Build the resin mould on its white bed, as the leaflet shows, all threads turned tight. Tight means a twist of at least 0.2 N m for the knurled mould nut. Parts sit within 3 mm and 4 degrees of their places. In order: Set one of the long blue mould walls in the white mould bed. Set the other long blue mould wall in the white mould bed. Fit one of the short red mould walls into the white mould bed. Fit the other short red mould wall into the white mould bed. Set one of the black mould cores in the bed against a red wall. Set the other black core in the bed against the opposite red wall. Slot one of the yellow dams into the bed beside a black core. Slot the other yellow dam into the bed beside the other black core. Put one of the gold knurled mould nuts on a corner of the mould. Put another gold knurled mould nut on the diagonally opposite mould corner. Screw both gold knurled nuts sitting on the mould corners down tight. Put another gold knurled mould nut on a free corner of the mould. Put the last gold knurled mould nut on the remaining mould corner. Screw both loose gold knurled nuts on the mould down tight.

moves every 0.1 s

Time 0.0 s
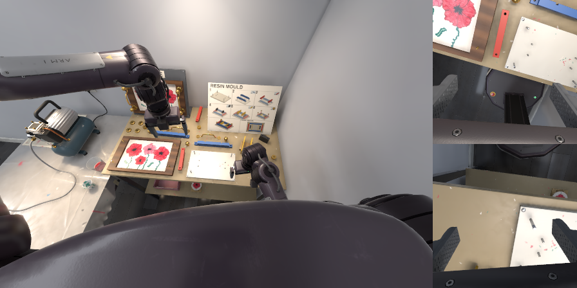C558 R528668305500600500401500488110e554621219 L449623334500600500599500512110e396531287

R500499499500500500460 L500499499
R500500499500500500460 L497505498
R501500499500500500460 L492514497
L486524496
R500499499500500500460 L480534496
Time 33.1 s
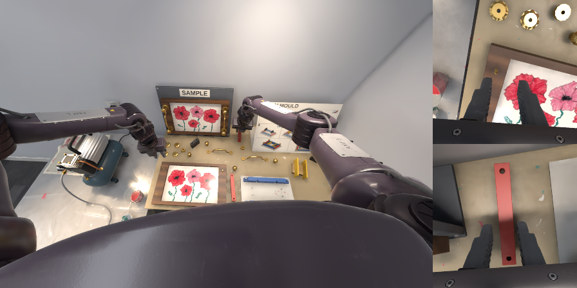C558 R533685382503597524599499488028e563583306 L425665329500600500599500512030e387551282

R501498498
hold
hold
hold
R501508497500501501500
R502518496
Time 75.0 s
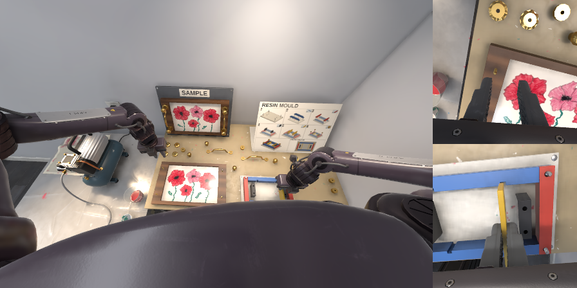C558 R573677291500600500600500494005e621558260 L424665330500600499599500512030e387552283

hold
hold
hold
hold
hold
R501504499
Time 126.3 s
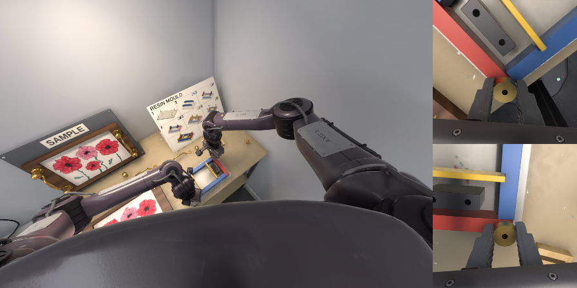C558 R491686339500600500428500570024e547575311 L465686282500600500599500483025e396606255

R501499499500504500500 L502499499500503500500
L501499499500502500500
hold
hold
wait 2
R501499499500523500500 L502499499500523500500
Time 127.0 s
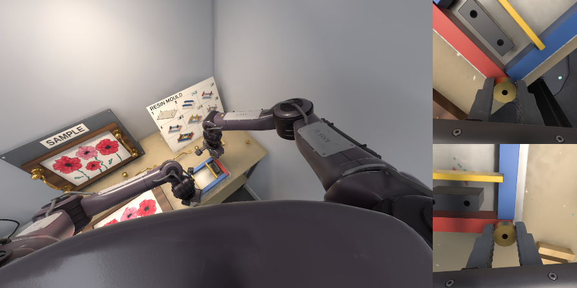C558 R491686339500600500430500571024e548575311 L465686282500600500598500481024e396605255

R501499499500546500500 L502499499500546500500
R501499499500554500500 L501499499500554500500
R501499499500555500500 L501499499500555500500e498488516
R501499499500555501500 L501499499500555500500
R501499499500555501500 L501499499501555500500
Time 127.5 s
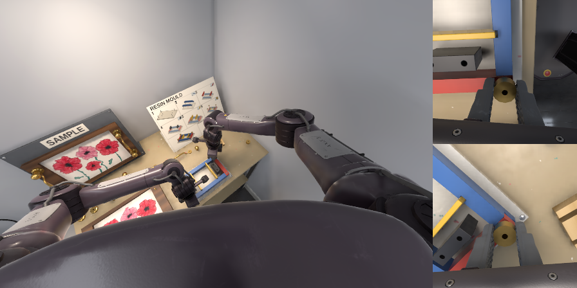C558 R491686339500600500519500598024e550583308 L466686282500600500540500408024e395600262

R501499499500555500500 L501499499501555500500
R500499499500555501500 L501499499501555500500
R500499499500555501500 L501499499501555500500e501487516
R501499499500555501500 L501499500501555500500
R501499499500554501500 L501499500501554500500
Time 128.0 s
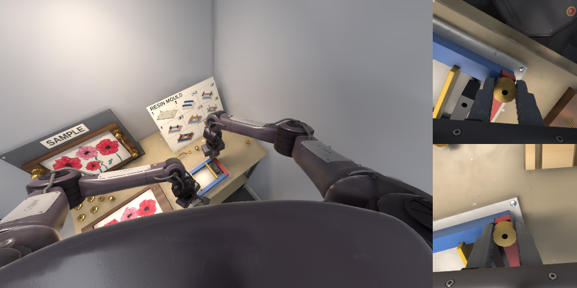C558 R491686339500600500594500533024e552590304 L466686282500600500441500419024e395594270

R501499499500554501500 L501499500501554500500
R500499499500555501500 L501499500501555500500
R500499499500555501500 L501499500501555500500
R500499499500555501500 L501499500501555500500e504485515
R500499499500555500500 L502499500501555500500
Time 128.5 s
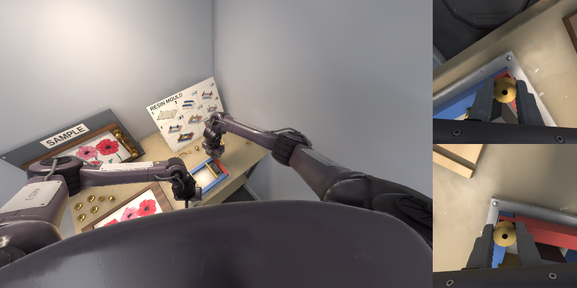C558 R491686339500600500583500444024e551597299 L465686282500600500400500500024e397588277

R500499499500554501500 L502499500501554499500
R500499499500554501500 L502499500501555499500
R500499499500555500500 L502499500501555500500
R500499499500555500500 L502499500501555500500
R500499499500554501500 L502499500500554500500
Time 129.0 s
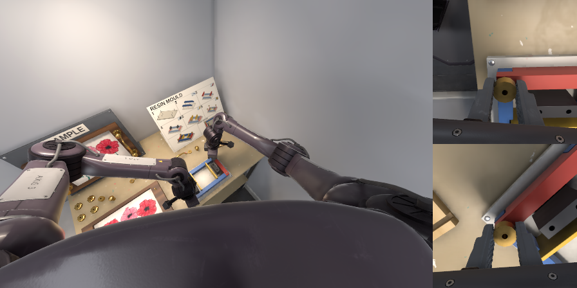C558 R491686339500600500483500401024e550603294 L465686282500600500458500591024e400581284

R500499499500555501500 L502499500500555500500e511483516
R500499499500555500500 L502499499501555500500
R500499499500555500500 L502499499501555500500
R500499499500554500500 L502499499500554500500
R500499499500551500510 L502499499500551500510
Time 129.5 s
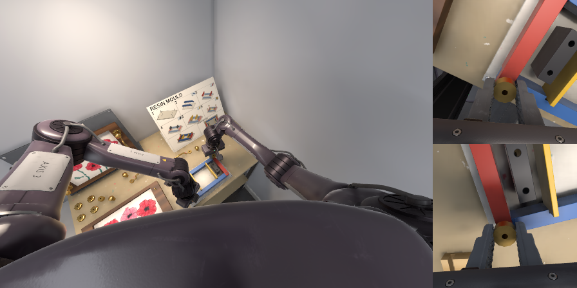C558 R491686339500600500410500456024e547609286 L465686282500600500549500587024e407571292

R501499499501534500500 L502499499500535500500
R501499499501515500500 L502499499500516500500
R501499499500502500500 L502499499500502500500
R500499499500493500500 L502499499500492500500
R500499499500473500500 L500500499500473500500
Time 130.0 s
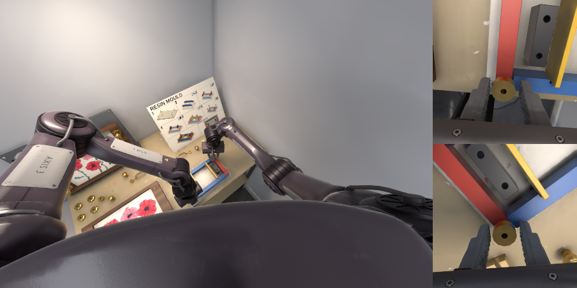C558 R491686339500600500400500492034e546611283 L466686282500600500578500563034e409569294

R501499499500455500500 L500500499500454500500
R501499499500447500500 L500500499500446500500
R501500498500445500500 L500499499500446500500
R501499498500446500500 L500499499500446500500
R501499499500446500500 L500500499500445500500
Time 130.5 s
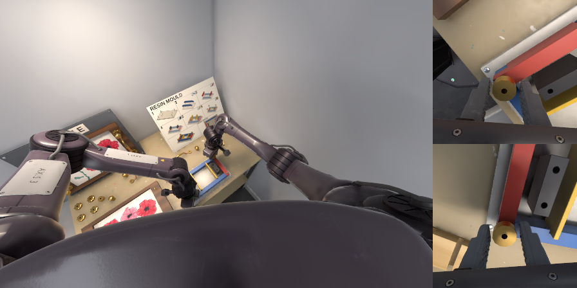C558 R491686339500600500441500419034e550605291 L466686282500600500503500600034e402578287

R500499499500445500500 L501500498500445500500e492513488
R501499499500445500500 L501500499500445500500
R501499499500446500500 L501499499500446500500
R500499499500446500500 L500499499500446500500
R500498499500445500500 L500500499500445500500
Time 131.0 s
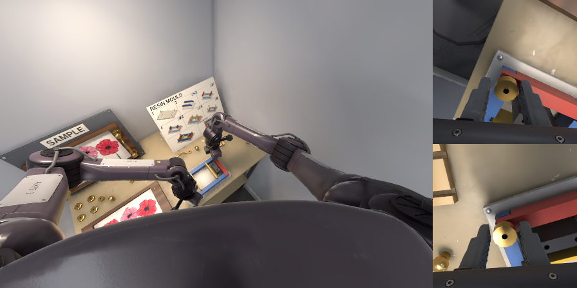C558 R491686339500600500549500413034e551599297 L466686282501600500410501545034e397585279

R501498499500445500500 L500500499500445500500
R501499499500446500500 L500500499500445501500
R501500499500446500500 L501499499500446500500
R501499499500445500500 L501499499500446500500e498510489
R500499499500445500500 L501499499500445500500
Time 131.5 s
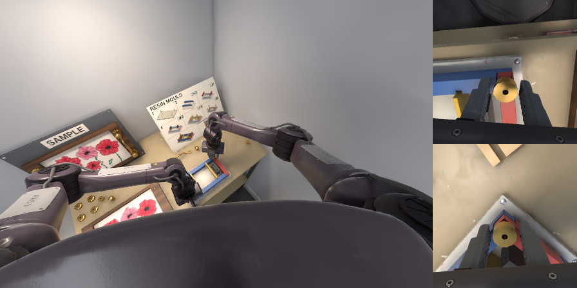C558 R491686339500600500600500498034e551592303 L465686282501600500416500445034e395592271

R500499499500445500500 L501500499500445500500
R500499499500445501500 L500500499500445500500
R501498499500446501500 L501499499500445500500
R501499499500446500500 L501499499500445500500e502510490
R501499498500446500500 L501500499500446500500
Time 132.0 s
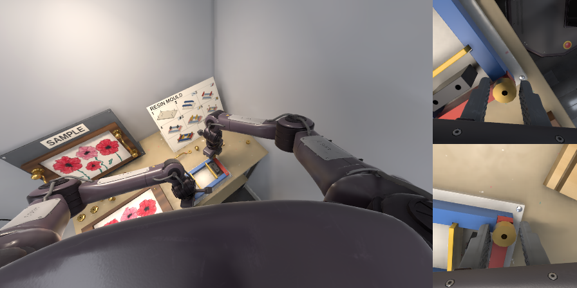C558 R491686339500600500552500585034e550585307 L466686282501600500506500400034e395599264

R500499499500445500500 L500500499500446500500
R501499499501445500500 L500500499499445500500
R501499499501446500500 L500499499499445500500
R501499499500446500500 L501499499500446500500
R500499499500449500466 L501500499500449500466e504507491
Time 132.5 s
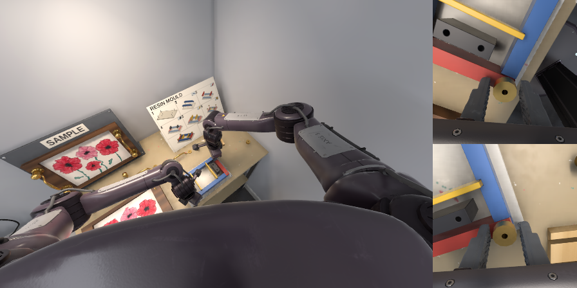C558 R491686339500600500453500588034e548577311 L465686282501600500589500454034e396605256

R500499499500465500500 L501500499500465500500
R501499499500485500500 L501499499500485500500
R501499499500498500500 L501499499500498500500
R501499498500503500500 L502499499500504500500
R501499499500504500500
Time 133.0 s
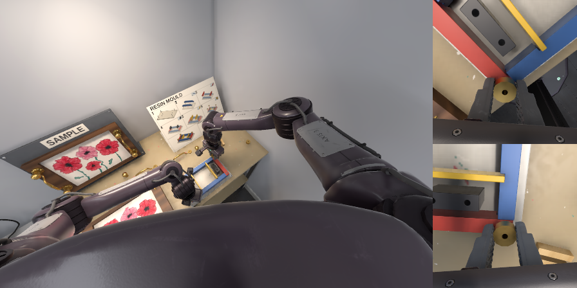C558 R491686339500600500429500570024e547575312 L465686282500600500598500482024e396606255

hold
hold
R501499499500522500500 L502499499500523500500
R500499499500545500500 L502499499500544500500
R500499499500553501500 L502499499501551500500
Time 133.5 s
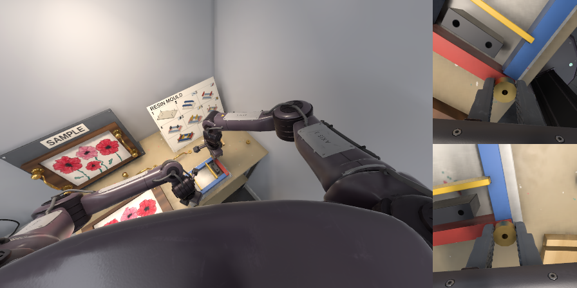C558 R491686339500600500448500586024e548578310 L466686282500600500591500459024e396604257

R500499499500553501500 L502499499501553500500
R500499499500553501500 L502499499501553500500
R500499499500554501500 L501499499501553500500e499488516
R500499499500553501500 L502499499501553500500
R500499499500553501500 L502499499501552500500
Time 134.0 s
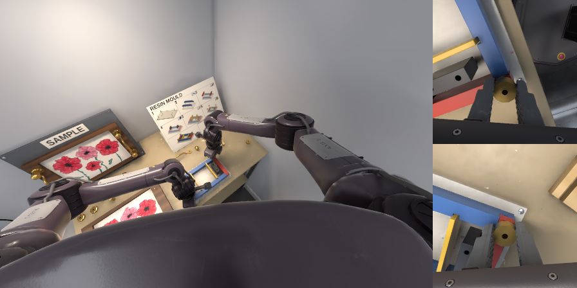C558 R491686339500600500554500584024e551585307 L465686282500600500506500400024e395599264

R501499499500553501500 L502499499501552500500
R500499499500554501500 L502499499501552500500
R500499499500554500500 L502499499501552500500
R500499499500553500500 L502499499501552500500
R500499499500553501500 L502499499501552500500e502486515
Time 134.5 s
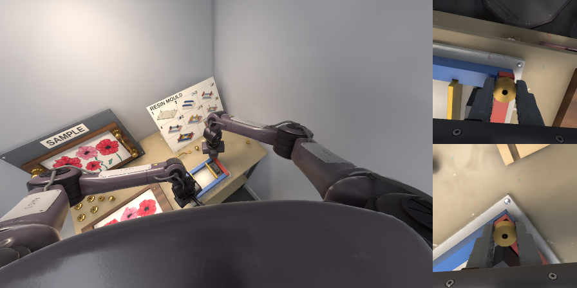C558 R491686339500600500600500498024e551592303 L465686282500600500420500440024e395593271

R500499499500553500500e498514489 L502499499500552500500
R500499499500553500500 L502499499500552500500
R500499499500553501500 L502499499500552500500
R500499499501553500500 L502499499500552500500
R500499499500553500500 L502499499500552500500
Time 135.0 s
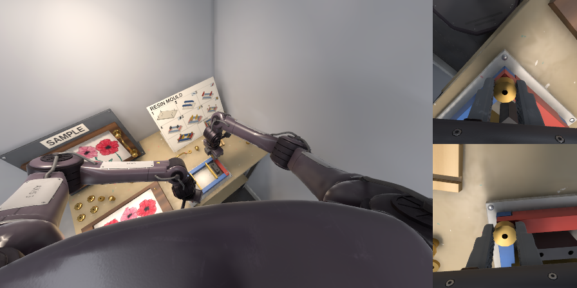C558 R491686339500600500552500414024e551599297 L466686282500600500406500534024e397587278

R500499499500553501500 L502499499500552500500e506484516
R500499499500553501500 L502499499500552500500
R500499499501553501500 L502499499500552500500
R500499499501550501500 L502499499500549500500
R501499499500533500500 L501499499500532500500
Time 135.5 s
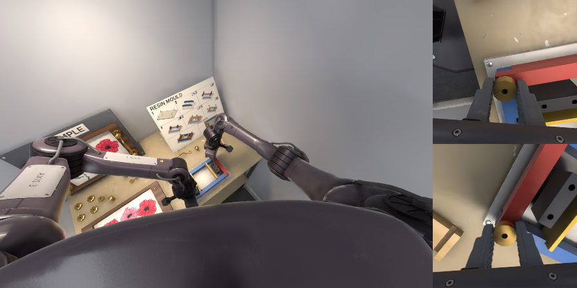C558 R491686339500600500459500409025e550605291 L466686282500600500472500596026e401579286

hold
R501500499500503500500
L500499499500501500500
hold
R501500499500501500510 L500499499500501500510
R501500499500501500508 L500499499500501500508
hold
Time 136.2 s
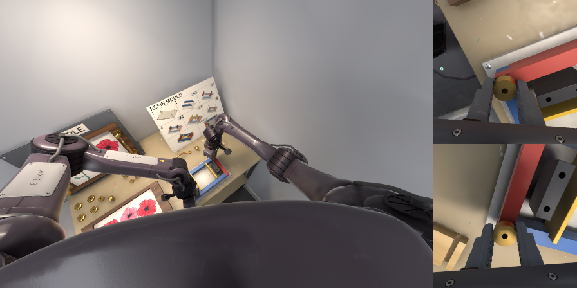C558 R491686339500600500449500414026e549606291 L466686282500600500483500599026e401578287

hold
hold
R500499499
R500497499 L500498499
R502489500500497500500 L497488499500498500500
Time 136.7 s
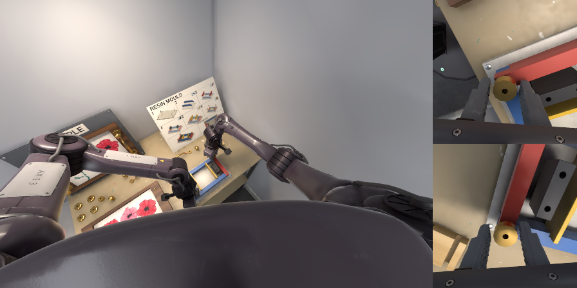C558 R491686339500600500448500414034e549606291 L465686282500600500483500599034e401578286

R504482502500493500500 L492479499500494500500
R507483505500489500500 L481481500500489500500
R510488507500485500500 L472487499500484500500
R511492508500482500500 L468493499500482500500
R511494508501481500500 L467498499500482500500
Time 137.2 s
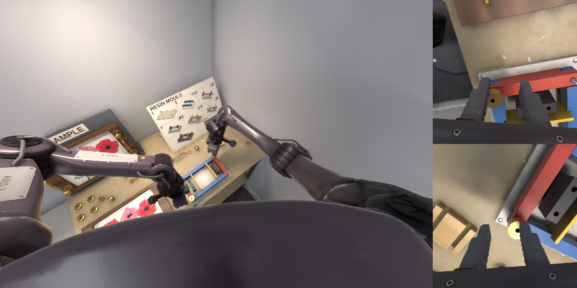C558 R495679342500600500470500405034e552602294 L454678282501600500461500592034e389572279

R511497508500482500500 L467500499500482500500
R512498509500482500500 L468500499500481500500
R512498509500482500500 L469499500500481500500
R511498508500482500500 L469499500500482500500
R512499508500482500500 L468500500500482501500
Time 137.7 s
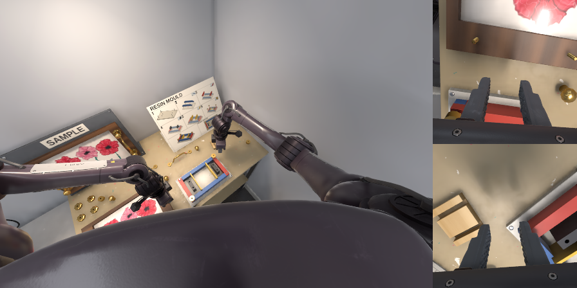C558 R501678348500600500504500400034e555599297 L436678282501600500432501573034e375567265

R512500508500482500500 L468500499500482501500e485489478
R511499509501482500500 L468500499500482500500
R512499508501482500500 L468499500500482500500
R512499508500482500500 L468499499500481500500
R512499508500482500500 L469499499501481500500
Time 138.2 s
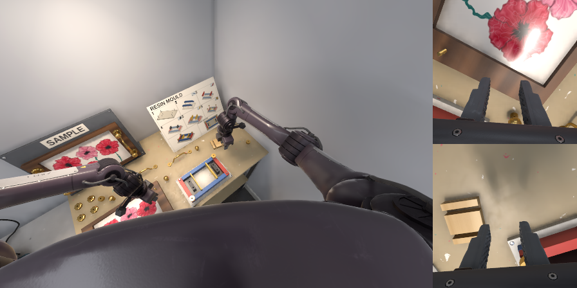C558 R507678353500600500538500408034e558595300 L418678283501600500411501545034e368562250

R512499509500482500500 L469500499500482500500
R512499509500482500500 L469500500500482501500
R512499508500482500500 L468499500500482501500
R512499509500482500500 L469499499500482500500
R511499508500482501500 L468499499500481500500
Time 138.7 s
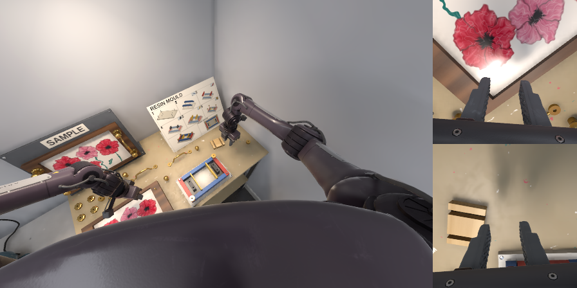C558 R513678358500600500568500426034e559591303 L400678283501600500401500511034e365559239

R511499508500482501500 L468499499500482500500
R512499508501482500500 L469499500500482500500
R512499508501482500500 L469500500500482500500
R512499508500482500500 L468500499500482500500
R512499508500482500500 L468499499500481501500
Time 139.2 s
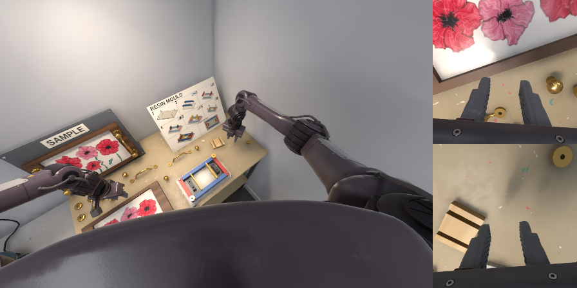C558 R518678363500600500587500451034e560588305 L384679283501600500402501479034e364556232

R511499508500483500500 L469499500500481501500
R511499507500484500500 L469499499500482500500
R508499505500488500500 L468499499500482500500
R506499503501492500500 L468499500500482500500
L469499500500482500500
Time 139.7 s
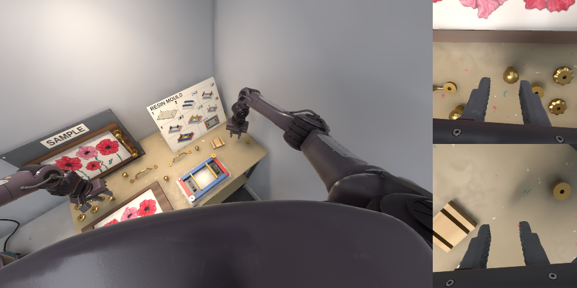C558 R524678367500600500598500478034e560585307 L364679284501600500418501443034e364556230

R502499499500499500500 L469500499500482501500
L470504499500482501500
L473510500500484500500e502505515
L483515500500490500500e502507520
L493516499500496501500
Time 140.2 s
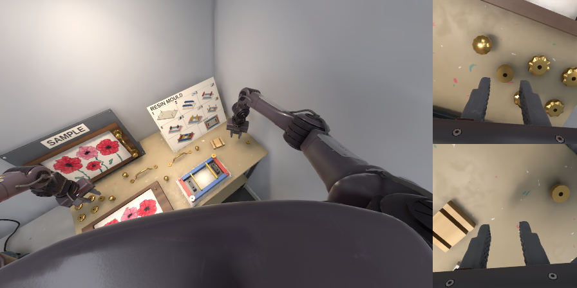C558 R524678368500600500598500479034e559585307 L349683284501600500438501422034e364558235

L499509499
L501502498
hold
hold
L501505500
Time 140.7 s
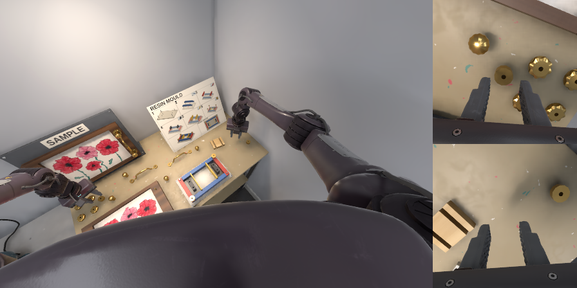C558 R524678368500600500598500479034e559585307 L348686284500600500438500421034e364559237

L501512501
L502517500
L502518499
R501499498 L501515499
L501510499
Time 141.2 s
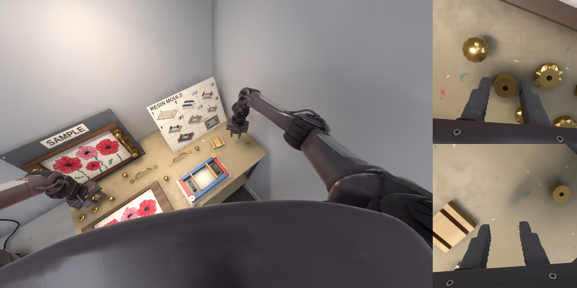C558 R524678368500600500598500479034e559584306 L349695284500600500438500421034e366564242

L501505499
hold
hold
L502498499500500500466
hold
L501499499
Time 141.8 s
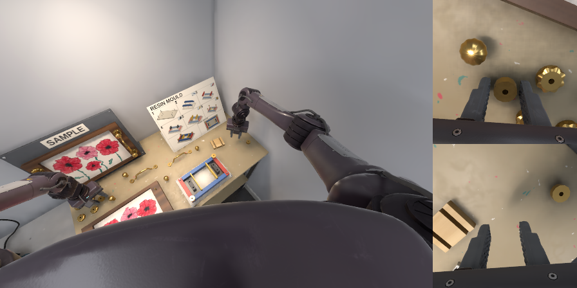C558 R524678368500600500598500479034e559585307 L349696284500600500438500421030e367565243

hold
hold
hold
L501497499
L501488499
L501478499
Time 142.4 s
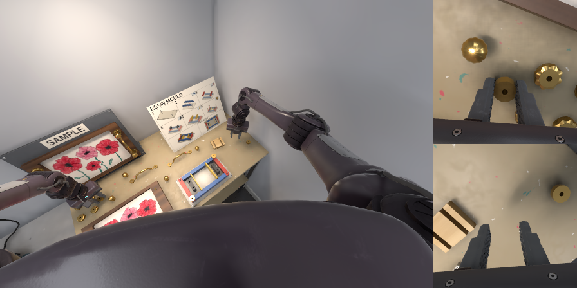C558 R524678367500600500598500479034e560585306 L349693284500600500438500421024e366564242

L501475499
L501479498
L501488499
L501495500
hold
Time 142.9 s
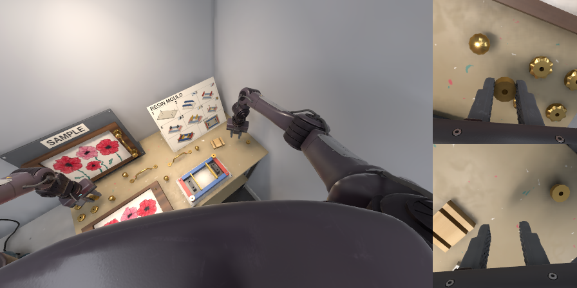C558 R524678368500600500598500479034e559585307 L348686284500600500438500421024e365559237

hold
L503487499501499500500
L507476500501497500500
L519475503500491500500
L533481506499485500500
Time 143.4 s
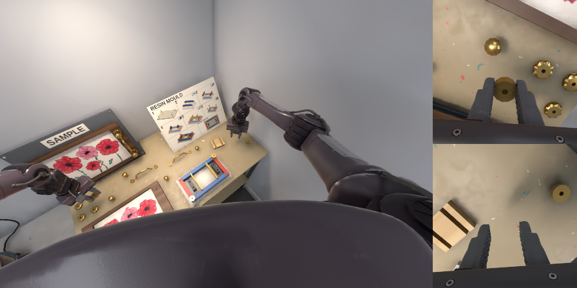C558 R524678368500600500598500479034e560585307 L354678286500600501446501416024e364556232

L540490509500482500500
L541497509500482500500
L541499508500482500500
L541499508500482500500
L541499508500482499500
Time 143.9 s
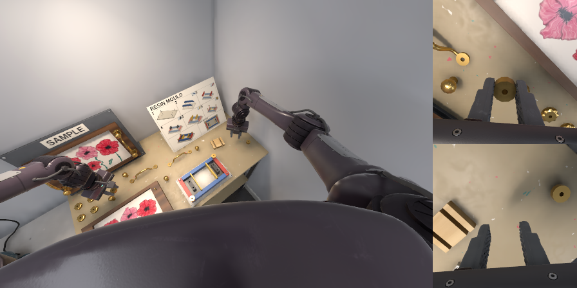C558 R524678368500600500598500479034e559585306 L376677291500600500478500402024e364557234

L541499508500482499500e503504521
L541500508500482500500
L541499509500482500500
L542499508500481500500
L541499508500481500500
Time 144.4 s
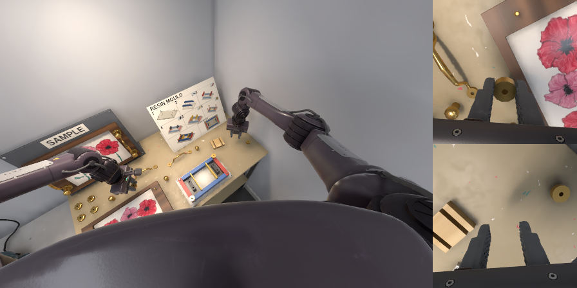C558 R524678367500600500598500479034e559585306 L398677295500600501513501401024e366560244

L541500508500482500500
L541499508500482500500
L541499508500482500500
L541499509500481500500
L540500508500481500500e516511530
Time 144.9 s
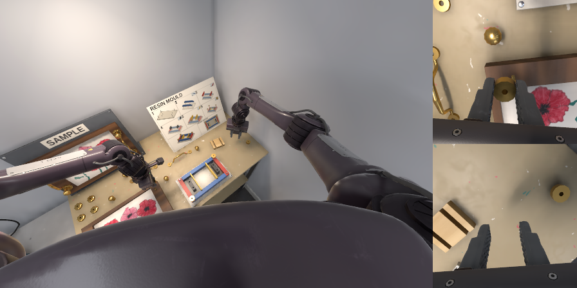C558 R523678367500600500598500479034e559585306 L418677300500600500543500410024e372567257

L540499509500482500500
L541499509500482500500
L541500508500482500500
L539500507500482500500
L536501507500484499500
